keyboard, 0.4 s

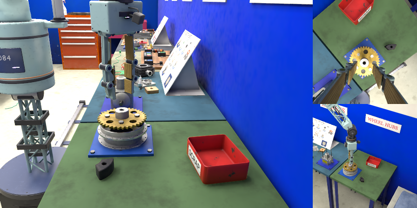R -105 243 740, 0 100 1, -68 1 -74, 58. Camera 425, 0 37 93, 100 -1 0

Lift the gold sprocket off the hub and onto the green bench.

> a1 f1 s2
